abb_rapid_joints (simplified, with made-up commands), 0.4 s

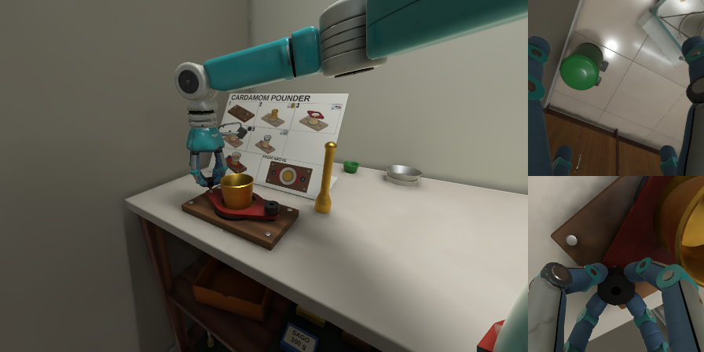R joints 78 42 -79 65 91 -79 -79, 574 -242 71, -1 0 -100, -45 89 0, 26, tips 0 -19 123, 18 0 123, 0 20 123, -20 0 123. L joints 75 81 -39 120 -68 110 -28, 353 319 320, 0 0 -100, 0 -100 0, 126, tips 0 73 123, 73 0 123, 0 -73 123, -73 0 123. Torso joints 455. Base. Head -40 23. Camera 148 -60 265, 71 -59 -39, -64 -77 0
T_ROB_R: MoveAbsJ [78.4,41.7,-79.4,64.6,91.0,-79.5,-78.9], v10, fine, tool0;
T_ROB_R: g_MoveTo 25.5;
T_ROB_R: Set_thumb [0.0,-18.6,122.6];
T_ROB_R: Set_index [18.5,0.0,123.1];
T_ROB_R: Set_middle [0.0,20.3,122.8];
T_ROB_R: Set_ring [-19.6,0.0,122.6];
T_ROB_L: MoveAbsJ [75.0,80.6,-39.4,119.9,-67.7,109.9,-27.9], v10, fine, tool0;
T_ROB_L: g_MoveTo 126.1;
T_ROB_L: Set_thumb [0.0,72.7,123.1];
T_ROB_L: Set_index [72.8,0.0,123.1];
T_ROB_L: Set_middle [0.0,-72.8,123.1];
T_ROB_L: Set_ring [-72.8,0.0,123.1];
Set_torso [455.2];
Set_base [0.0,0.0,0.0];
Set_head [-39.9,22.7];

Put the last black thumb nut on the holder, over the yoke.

T_ROB_R: MoveAbsJ [77.6,40.3,-77.9,62.3,90.2,-81.1,-118.5], v30, fine, tool0;
T_ROB_R: g_MoveTo 10.5;
T_ROB_R: Set_thumb [0.0,-2.3,114.0];
T_ROB_R: Set_index [-4.8,0.0,110.7];
T_ROB_R: Set_middle [-1.0,-3.7,109.8];
T_ROB_R: Set_ring [4.2,0.0,109.6];
